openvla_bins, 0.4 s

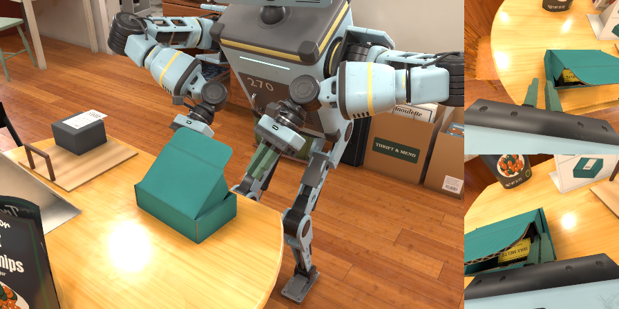R -158 15 1118, -53 82 -22, -73 -30 61, 2. L 51 38 969, -56 83 7, -55 -43 71, 15. Base. Camera 690, 0 -85 -52

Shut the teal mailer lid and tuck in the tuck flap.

128 128 128 128 128 128 0 112 86 112 149 164 113 20 128 128 128
